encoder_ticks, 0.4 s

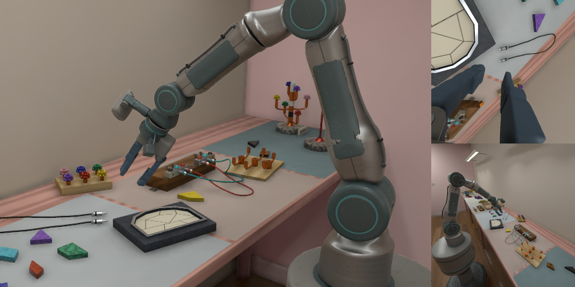R joints -6 14 116 -1 16 75, 613 58 143, 55 5 -83, 77 34 53, 36. Torso joints 101. Base. Camera -202 1028 604, 48 -83 -29, -86 -51 3
1984,2203,3372,2040,2232,2905,36,101,0,0,2048

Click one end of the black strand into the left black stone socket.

1983,2203,3373,2041,2232,2905,36,101,-2,8,2048
